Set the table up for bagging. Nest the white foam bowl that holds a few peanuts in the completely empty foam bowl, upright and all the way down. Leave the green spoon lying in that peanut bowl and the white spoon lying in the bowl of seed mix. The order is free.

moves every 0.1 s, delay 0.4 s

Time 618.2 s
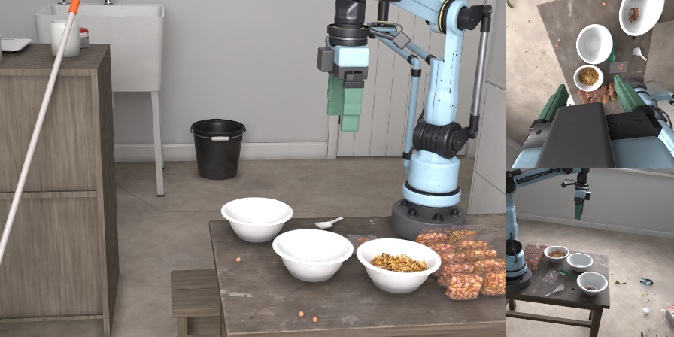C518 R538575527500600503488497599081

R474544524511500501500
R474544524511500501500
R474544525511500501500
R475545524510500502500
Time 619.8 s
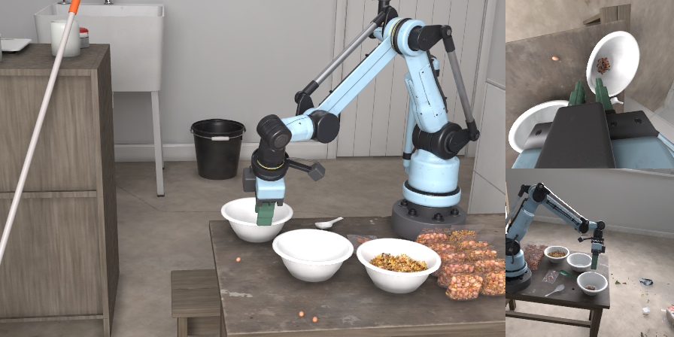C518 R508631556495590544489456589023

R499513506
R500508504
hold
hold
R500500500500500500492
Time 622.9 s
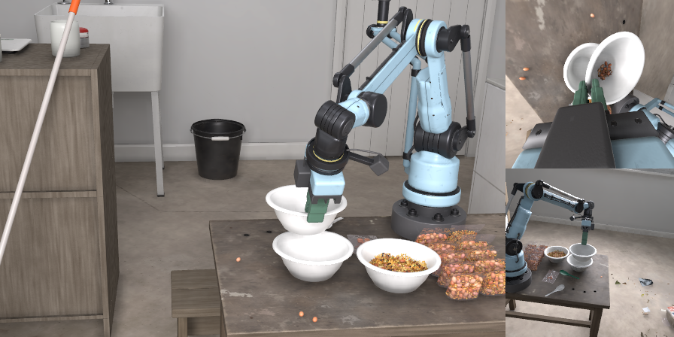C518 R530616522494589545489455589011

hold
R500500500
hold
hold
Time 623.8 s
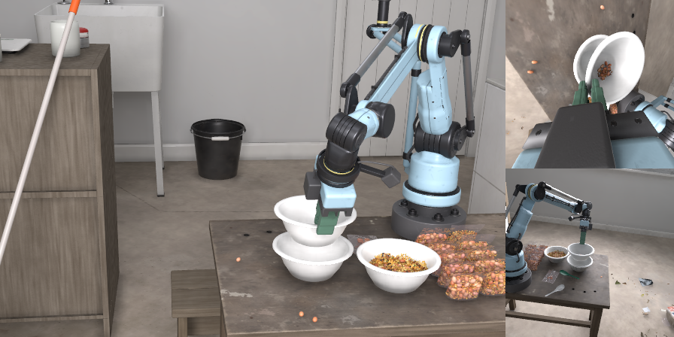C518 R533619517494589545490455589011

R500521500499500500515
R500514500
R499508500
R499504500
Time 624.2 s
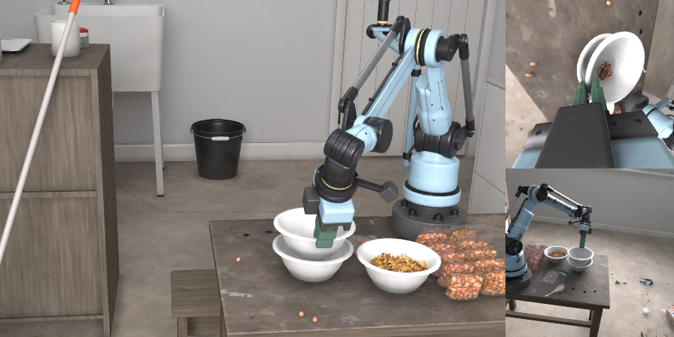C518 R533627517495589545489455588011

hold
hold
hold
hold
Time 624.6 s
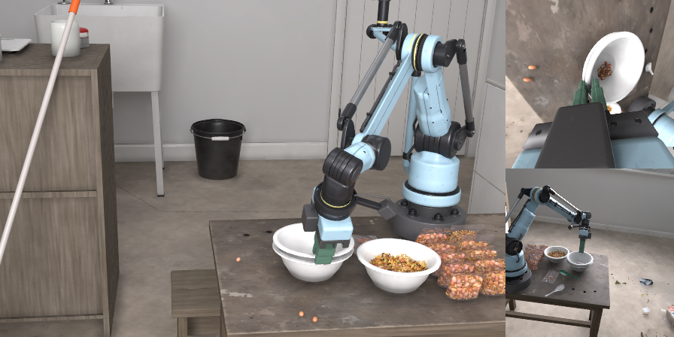C518 R533633517495590544489455589011

hold
R501490498499501500491
R502480499496502500500
R503477512490503500500
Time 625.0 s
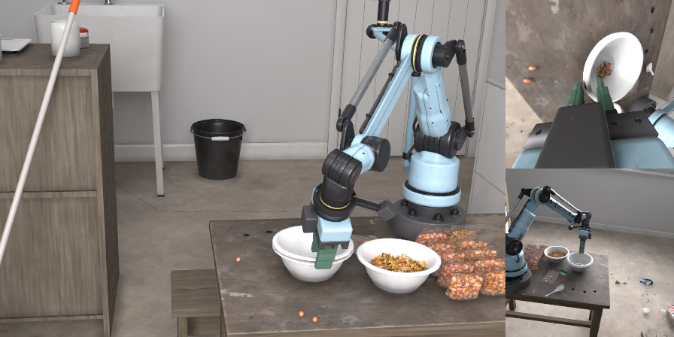C518 R533634517495590544489455589026

R503480530486505500500
R503487542483507500500
R503494545483507501500
R503500547483507501500
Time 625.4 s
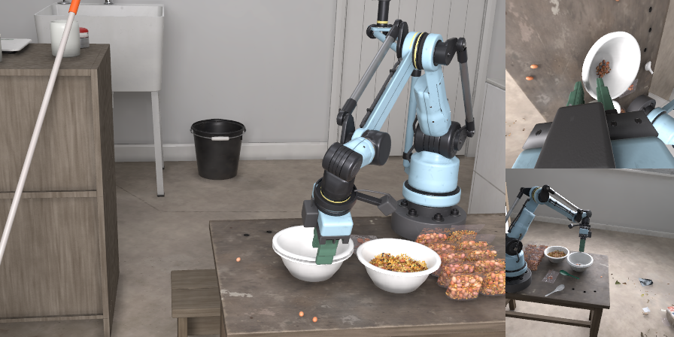C518 R533630517496590542490457590026

R503503547483507501500
R503506546483507500500
R503508545484507500500
R503511541486506501500
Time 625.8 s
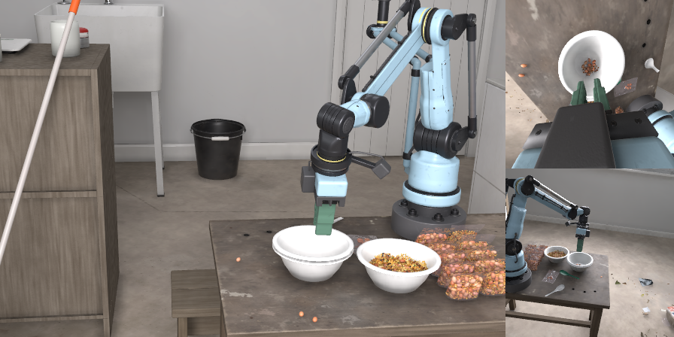C518 R534624531498597522498478597017

R502513534489505501500
R501512522494503500500
R500510512498501500500
R500506504
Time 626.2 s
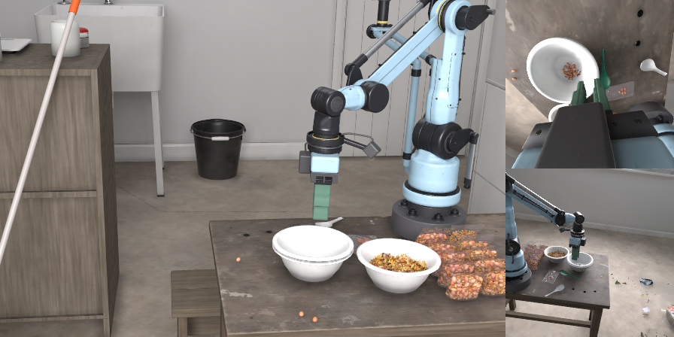C518 R535627552499600496509504600017

hold
hold
hold
R499512499499500500500
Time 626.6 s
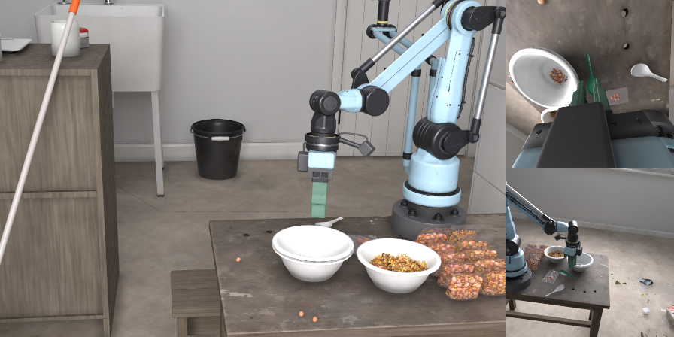C518 R535631559499599487512513598017

R499524497498500500500
R499533496
R500534495
R500530496
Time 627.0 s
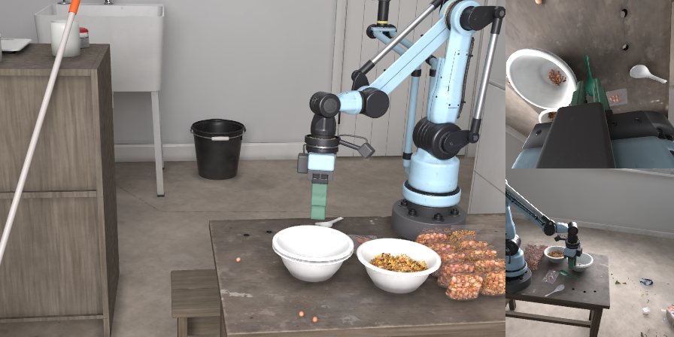C518 R535632560498599488512512599017

R500522498501500500500
R500512501504500499500
R500505503508500499500
R500501504510500499500
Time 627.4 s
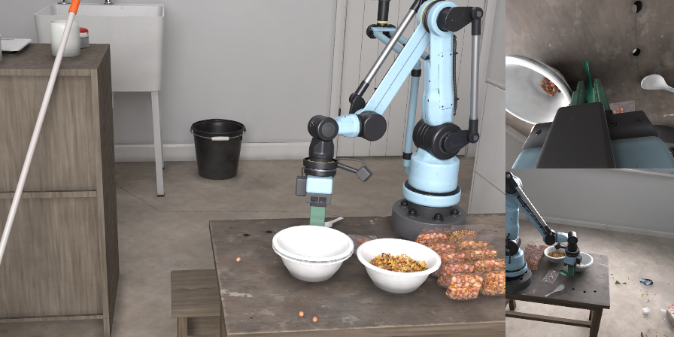C518 R535645558498599486512514598017

R500500504509500499500
R501500503506500499500
hold
hold
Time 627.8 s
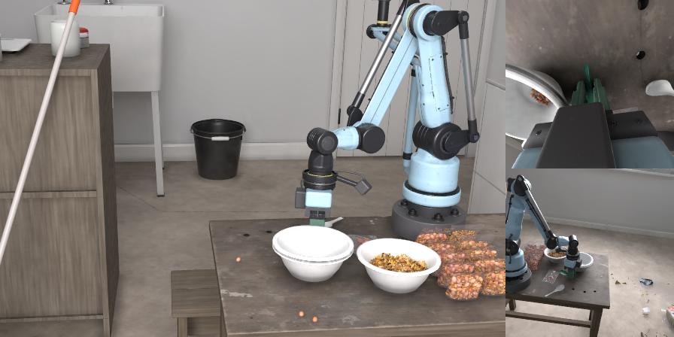C518 R535649558499600493512507599017

R500500500500500500493
hold
R500500500500500500493
hold
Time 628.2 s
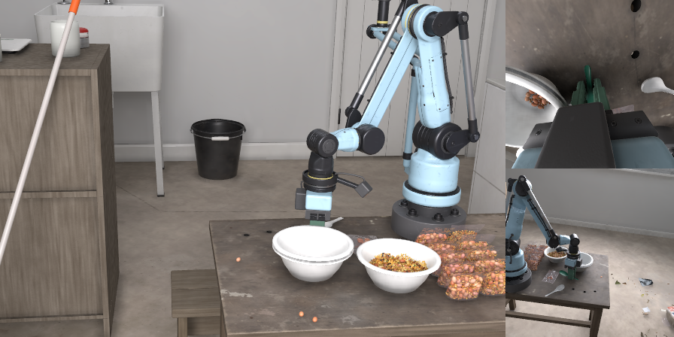C518 R535649559500600500512500599017

R500500500500500500495
hold
R500498501500500500495
R500490503
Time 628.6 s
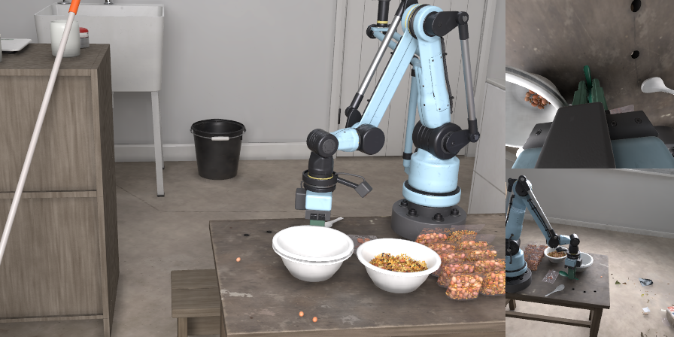C518 R535649559500600500512500599012

R500479505500500501500
R499467503500498506500
R496461499500495512500
R492460490500493516500
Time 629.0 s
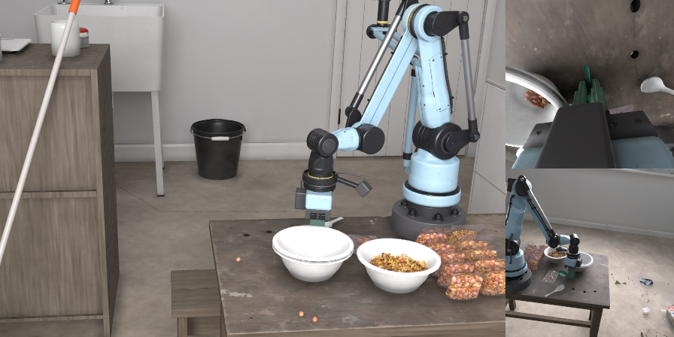C518 R535649560500600500512500599011

R489462482500492518500
R487466473500492518500
R485472467500492518500
R484479462500492517500
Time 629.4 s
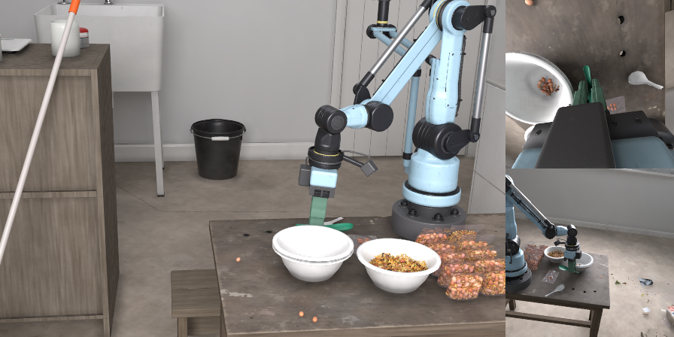C518 R534636560490599500508501600011

R484486460500493517500
R485495462500494515500
R487502466500495512500
R492507478499496507500
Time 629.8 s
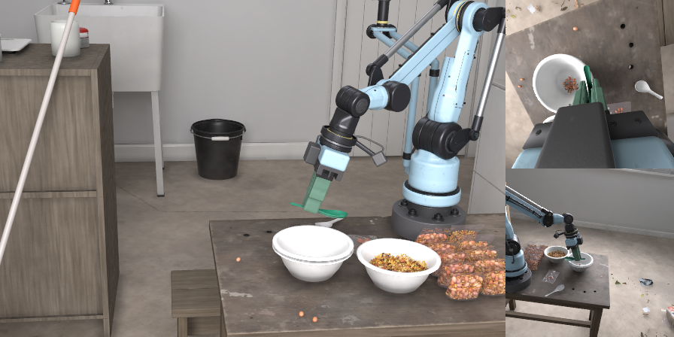C518 R529623549466594498497501600011

R496508489
R499505497
R500502499
hold
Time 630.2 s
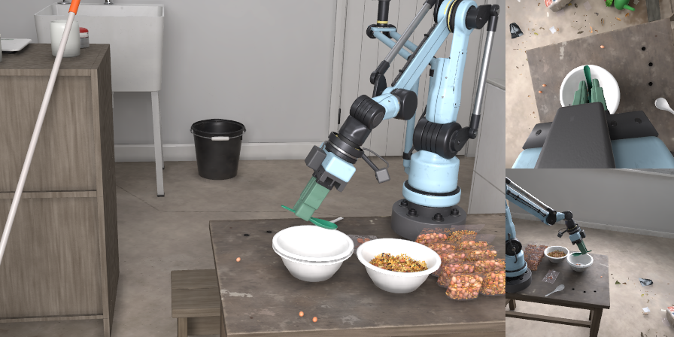C518 R524621535450586495489500599011

hold
R500508500
R500516500501501499500
R500524500
R500527500
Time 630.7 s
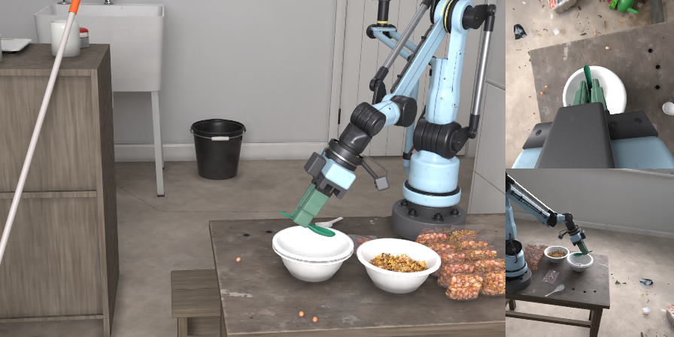C518 R523623533449586493488500599011

R500525500
R500520500500500499510
R500513500
R500507500
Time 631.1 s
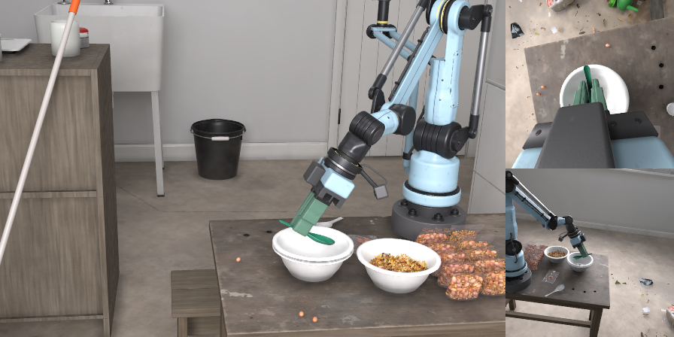C518 R523629533449586494488500599011

R500503500
hold
hold
hold
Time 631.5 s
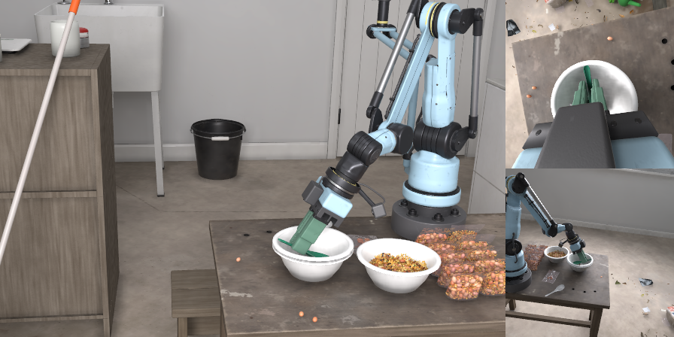C518 R523637533450586494488500599011

hold
hold
R504489502500499500497
R508478506501497499500
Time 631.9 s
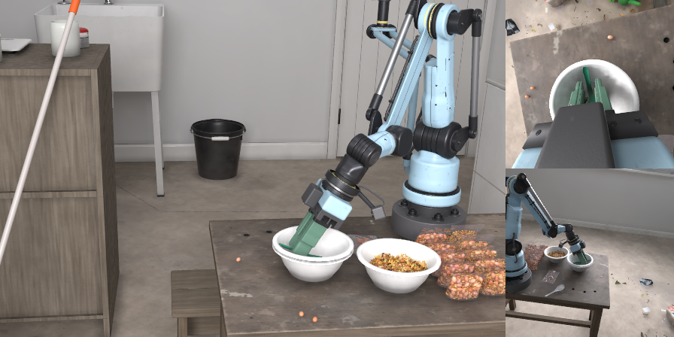C518 R523638533450586494488500599021

R513477518503492495500
R516483532504488492500
R518490542505485490500
R519495546506484490500
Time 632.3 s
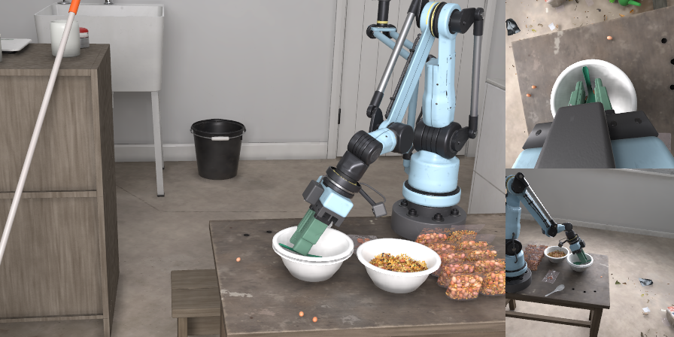C518 R524635534450586494488500599021

R519498546506483490500
R519500546506483490500
R519502546505483490500
R519504547506484490500
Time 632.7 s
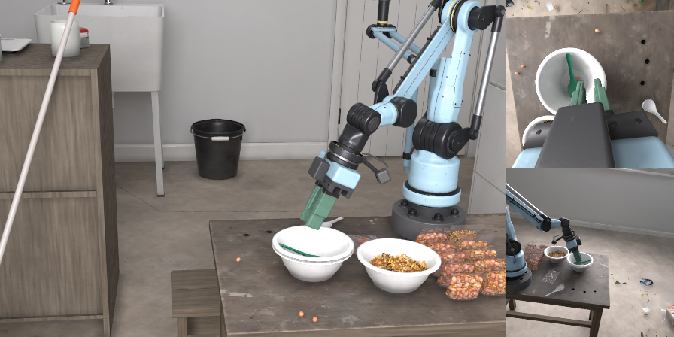C518 R530629547461592492471496596018

R519507547506484490500
R518509546506484490500
R518512546506484490500
R518516545506484490500
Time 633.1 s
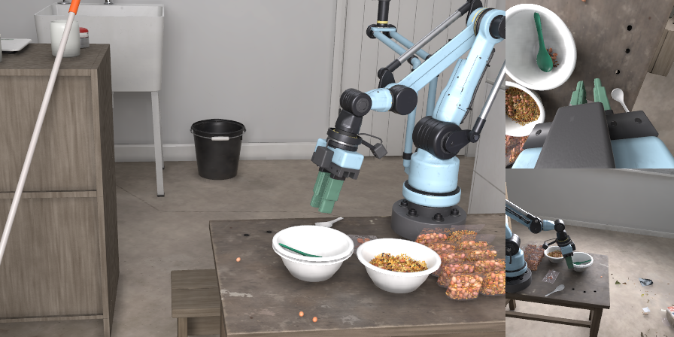C518 R538629565476597491449495586018

R515522539506485491500
R512525532506488492500
R507522520504493495500
R503515509502497498500
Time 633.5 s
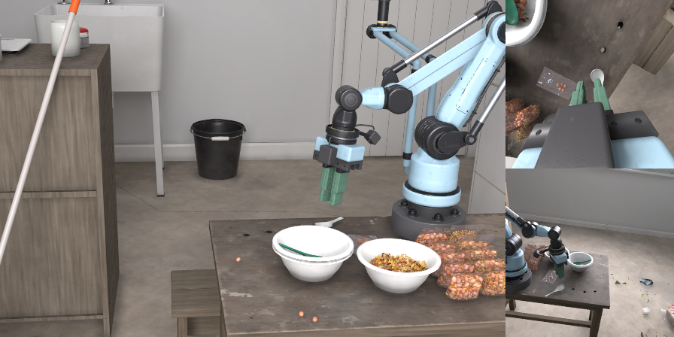C518 R545633583491599495431497572018

R501508503
hold
hold
hold
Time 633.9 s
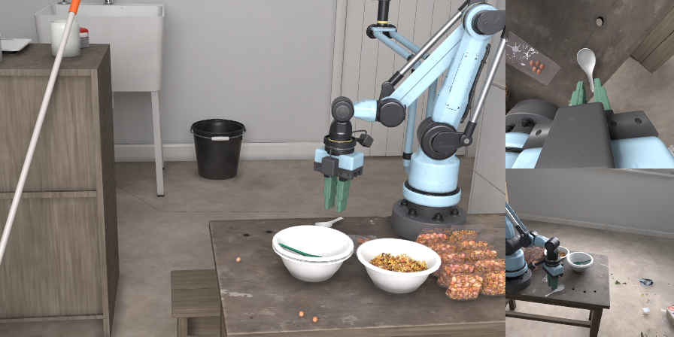C518 R549642594500600499421500561018

R500507500
R500513500
R499516500
R500515500
R500509500
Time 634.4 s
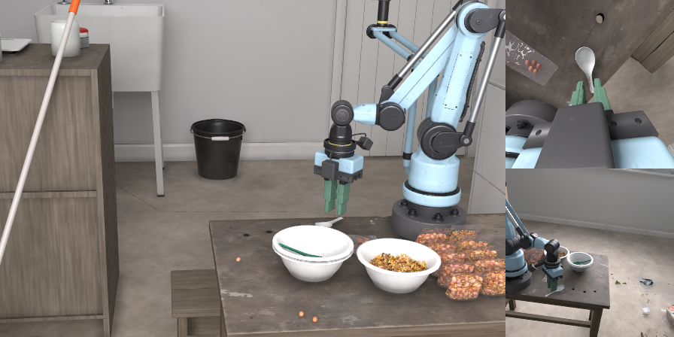C518 R549643595500600500421500561018

R500503500
hold
R500500500500500500492
hold
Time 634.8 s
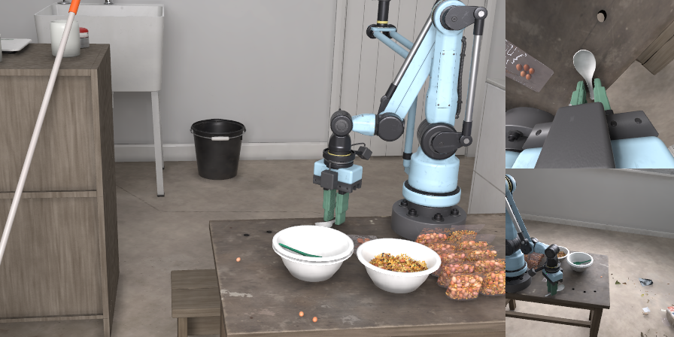C518 R549649595500600500421500561018

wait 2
R500500500500500500496
hold
R500498500500500500496
R497489497
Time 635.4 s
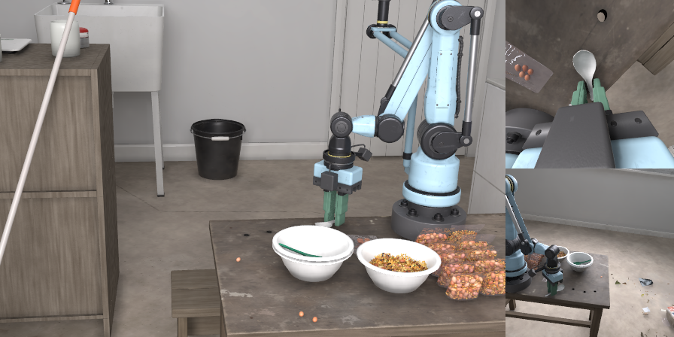C518 R549649595500600500421500561011

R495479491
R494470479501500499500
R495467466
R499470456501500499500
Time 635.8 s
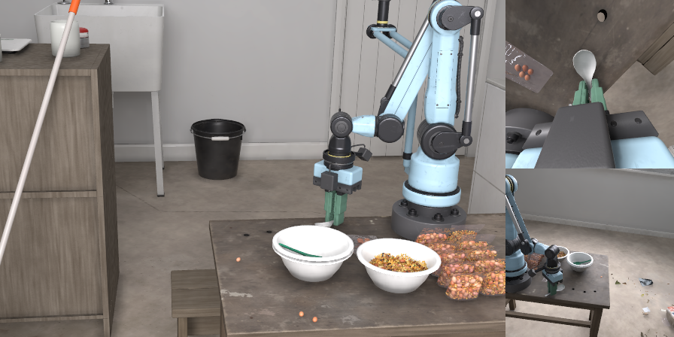C518 R549649595500600500421500561010

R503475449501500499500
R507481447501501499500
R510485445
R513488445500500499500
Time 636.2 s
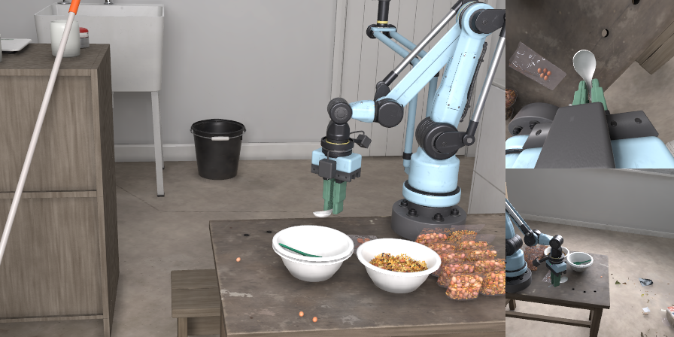C518 R547639587501600501421500561012

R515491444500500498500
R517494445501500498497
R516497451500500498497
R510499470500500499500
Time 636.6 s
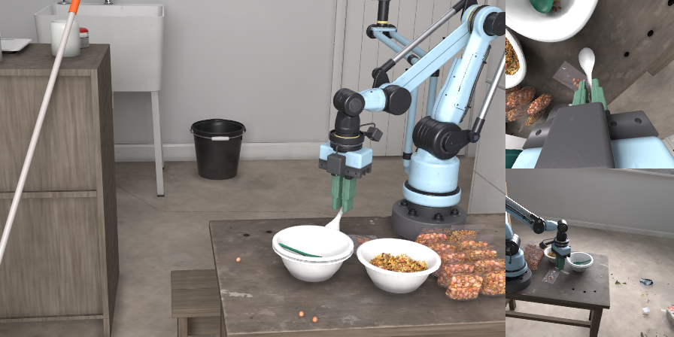C518 R549630567502600504421499562012

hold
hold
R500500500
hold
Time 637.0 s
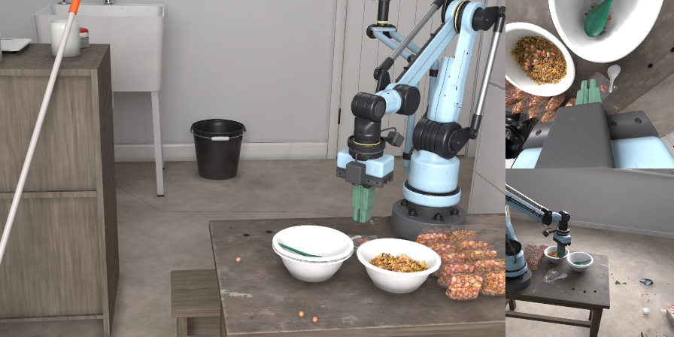C518 R556627546503600506421499561004

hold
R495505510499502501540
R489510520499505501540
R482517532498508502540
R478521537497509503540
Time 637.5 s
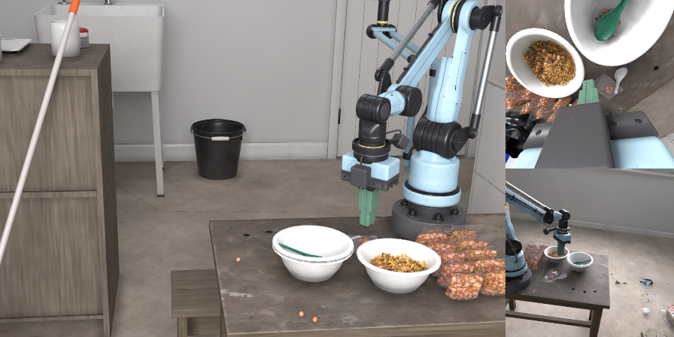C518 R557627543504600505421500562000

R479526537497509503538
R484526529498507502500
R490521518
R495514509
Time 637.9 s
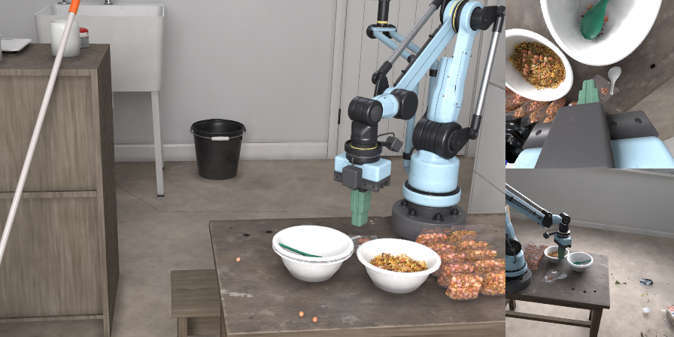C518 R553631550503600503425500566004

R499507503
hold
hold
hold
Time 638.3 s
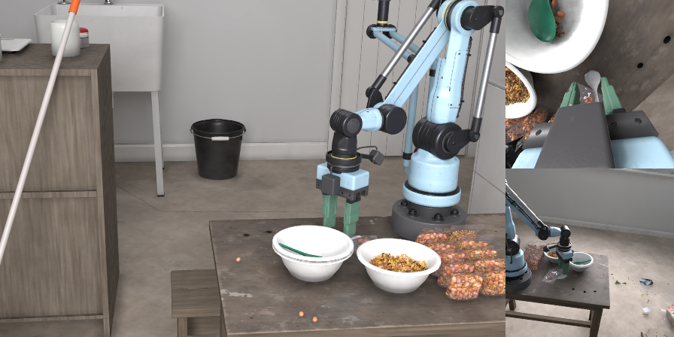C518 R546641562501600499432501573042

R500507500
R500514500
R499517500
R500514500
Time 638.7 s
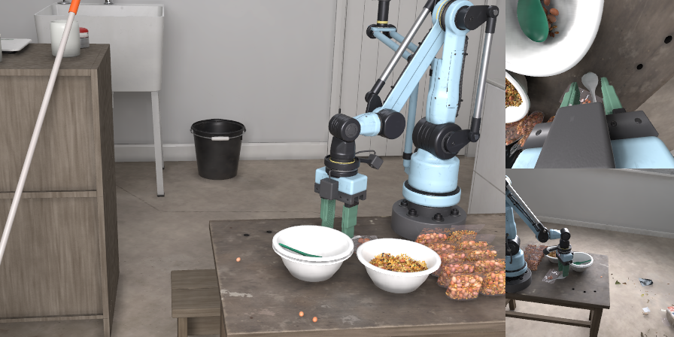C518 R546642563500600500432500573042

R500509500
hold
hold
R500499500500500500492
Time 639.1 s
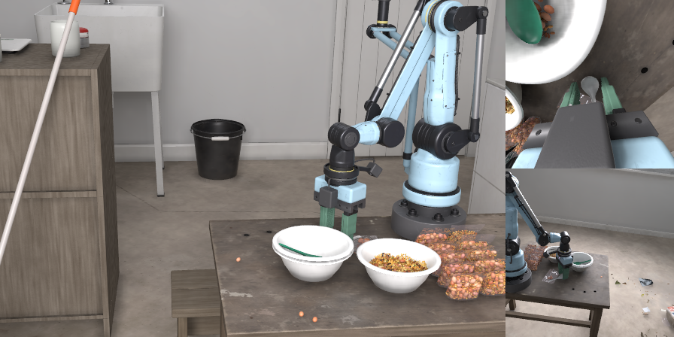C518 R546647563500600500432500573042

hold
R500500500
R500500500500500500492
hold
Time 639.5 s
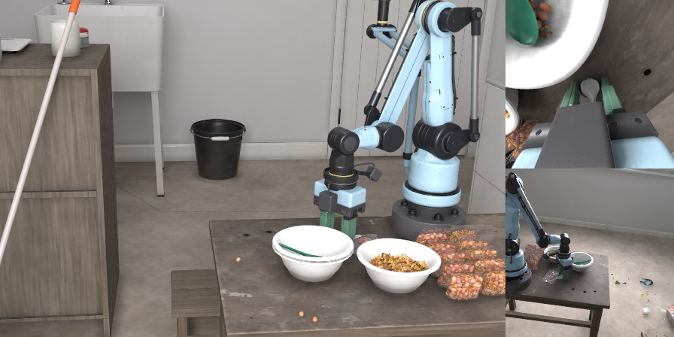C518 R546649563500600500432500573042

R500500500500500500492
hold
hold
R500498499
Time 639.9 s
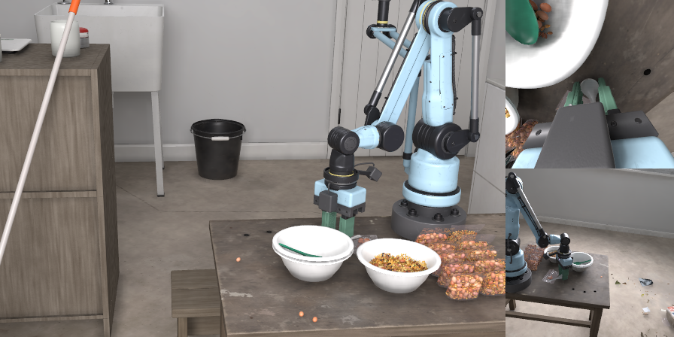C518 R546649563500600500432500573032

R500489499
R501478497
R505467488501500499500
R510462478501501499500
R514465467501501499500
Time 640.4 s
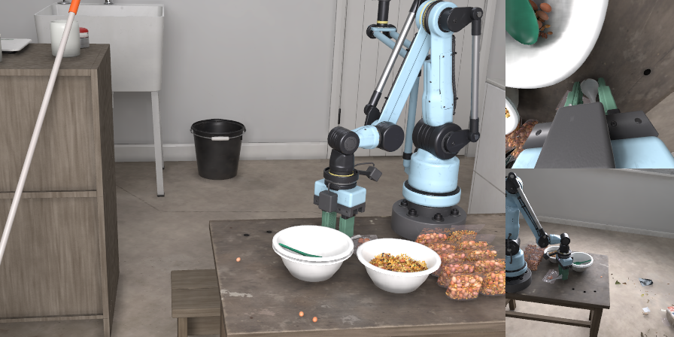C518 R546649563500600500432500573032

R517472459
R519480453501500499500
R520487450501501498500
R520494449
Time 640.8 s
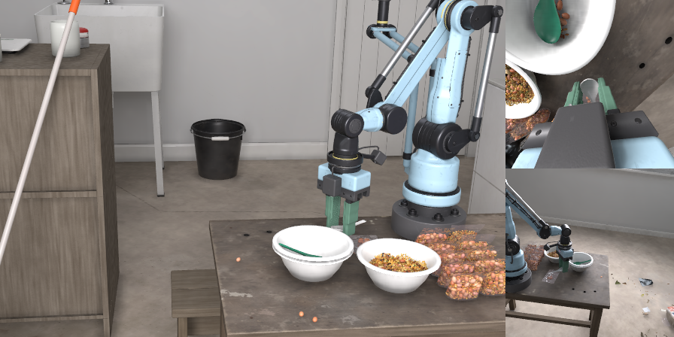C518 R548637558501600501432500573032

R520499450500501498500
R519504455
R515509463
R510511476
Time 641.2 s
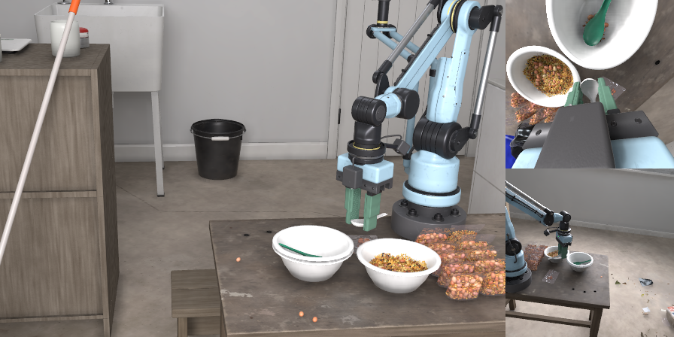C518 R555628541502600503433499574032

R505510487
hold
hold
hold
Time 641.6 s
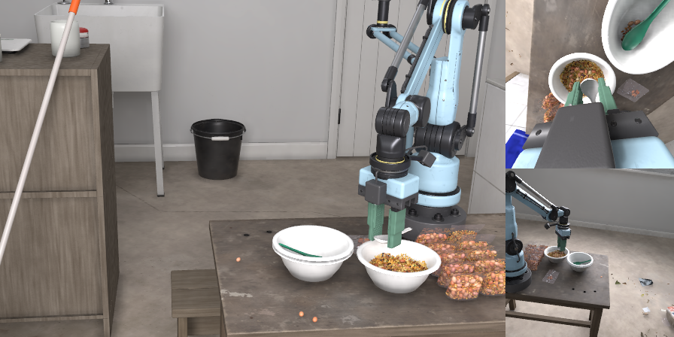C518 R563629524503600504433499574032

R499508500499500501500
R499515500499500503500
R499519499499500503500
R500517499499500501511
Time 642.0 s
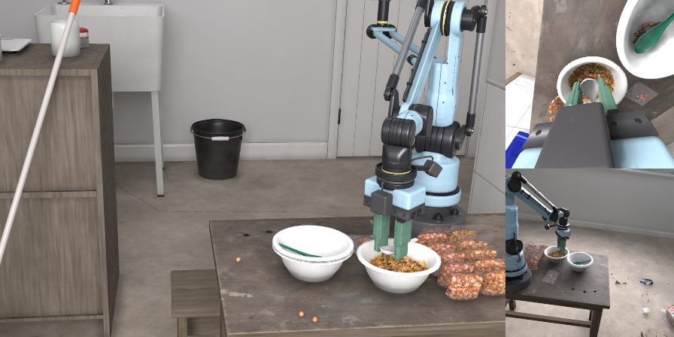C518 R564632521504600503433500574032

R500512500
R500507500500500500500
R500503500
hold
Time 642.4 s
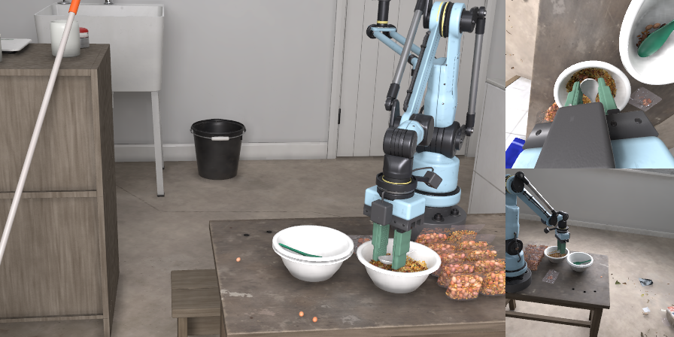C518 R564637520501600502433499574032

hold
hold
hold
hold
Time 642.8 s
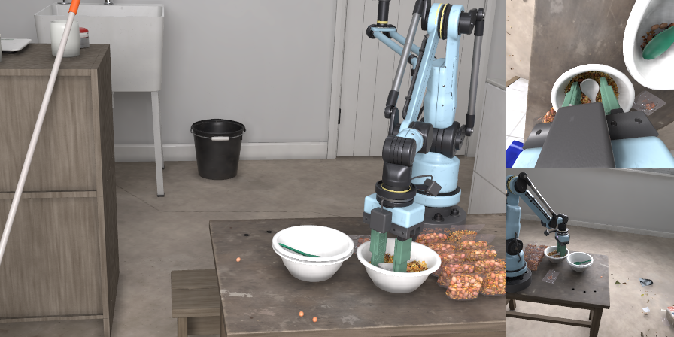C518 R564640520501600502433499574043

R500490500
R500477500500500500522
R500463500
R500455500499500500540
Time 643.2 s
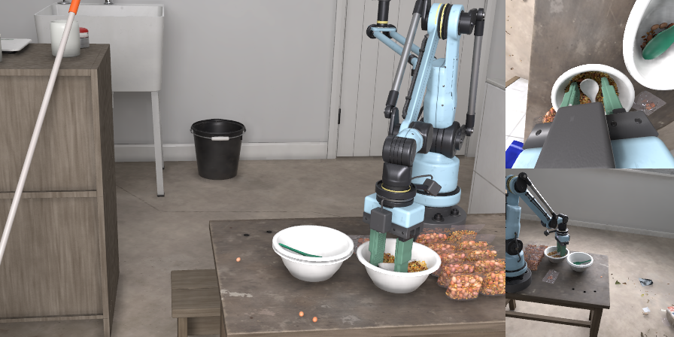C518 R564640520501600502433499574043

R500450500499500501537
R500451500499500501532
R500460500
R500471500499500500500
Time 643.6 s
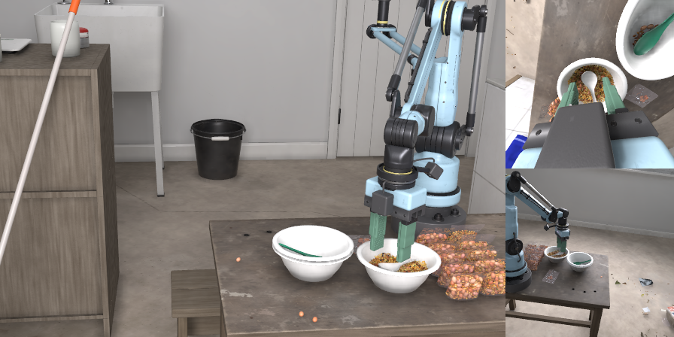C518 R564630520501600502433499574055

R500484500
hold
hold
hold
